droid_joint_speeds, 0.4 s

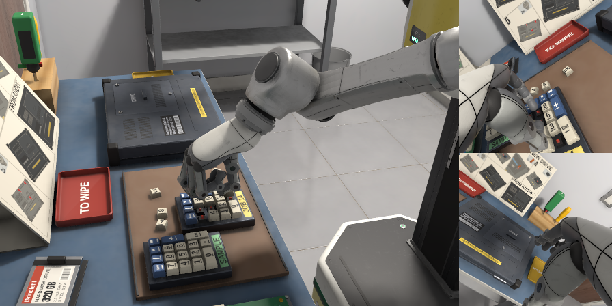R joints 92 71 -59 113 -101 87 -117, 562 -177 257, 0 0 -100, 100 0 0, 104, tips 9 -10 133, 25 112 135, 7 113 135, -11 113 131. L joints 94 71 -111 114 50 -48 89, 689 293 54, 0 0 -100, -100 -9 0, 9, tips 17 -33 123, 18 -69 125, 7 -47 80, -11 -43 71. Torso joints 610. Camera 826 956 569, -20 -82 -54, -97 23 2

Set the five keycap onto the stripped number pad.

[0.00, 0.00, 0.00, 0.01, 0.00, 0.00, 0.01, 0.00, 0.000, 0.000, 0.000, 0.000, 0.000, 0.000, 0.000, 0.000, 0.000, 0.000, 0.000, 0.000, 0.05, -0.58, 0.08, -0.57, 0.30, -0.12, 0.08, 0.92, 0.000, 0.000, 0.000, 0.000, 0.000, 0.000, 0.000, 0.000, 0.000, 0.000, 0.000, 0.000, 0.001]
